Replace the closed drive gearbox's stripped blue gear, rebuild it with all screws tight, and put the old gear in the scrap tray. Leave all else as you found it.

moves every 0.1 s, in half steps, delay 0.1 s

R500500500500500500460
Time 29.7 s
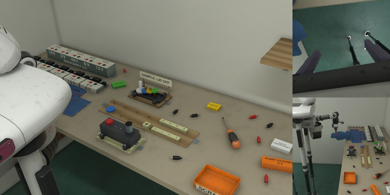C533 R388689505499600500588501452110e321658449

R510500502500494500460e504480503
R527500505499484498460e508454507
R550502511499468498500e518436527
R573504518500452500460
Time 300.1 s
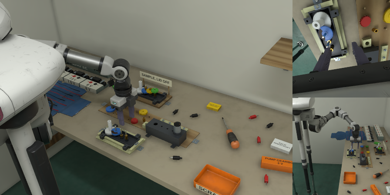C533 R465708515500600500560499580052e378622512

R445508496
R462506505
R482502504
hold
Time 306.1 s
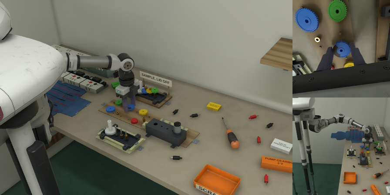C533 R468723561500600500560500580041e390642519

hold
R502504499
R502508499
R500510500
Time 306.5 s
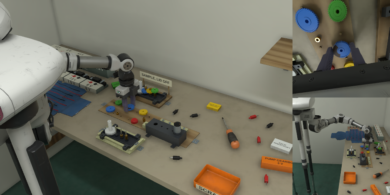C533 R468723560500600500560500580041e390642519

R500510500
R500510500
R500510500
R500500500
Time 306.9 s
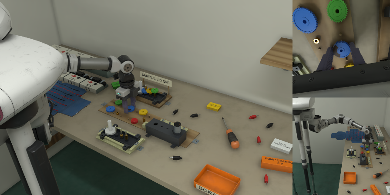C533 R468725560500600500560500580041e391643519

hold
hold
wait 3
R500500500500500500511
hold
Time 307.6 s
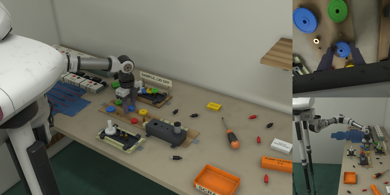C533 R468725560500600500560500580041e391643519

hold
hold
hold
R498486501
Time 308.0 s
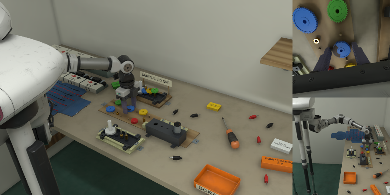C533 R468725560500600500560500580052e391643519

R494470501
R472468502
R447478501
R424488504
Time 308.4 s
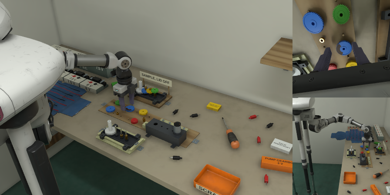C533 R464720561500600500560500580052e388640519

R411494505499500498500
R422496505
R444498503
R471500501
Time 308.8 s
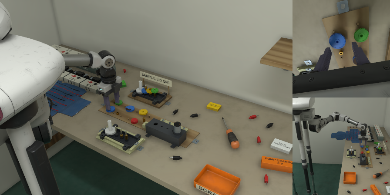C533 R448718561500600500560500580052e374638514

hold
hold
R501512502
R499526503
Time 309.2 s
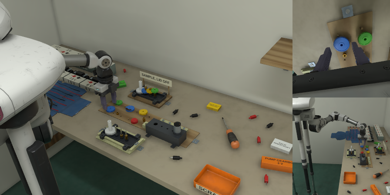C533 R445719561500600500560500580052e372638513

R500532500
R500528500
R500516500
hold
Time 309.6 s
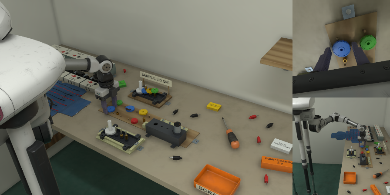C533 R445725562500600500560500580052e372641513

hold
R500500500500500500495
hold
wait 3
R500500500500500500495
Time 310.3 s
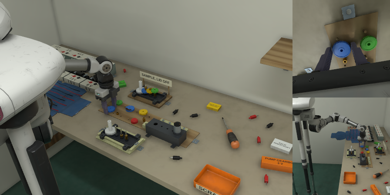C533 R445725562500600500560500580047e372641513

hold
R500500500500500500495
hold
hold
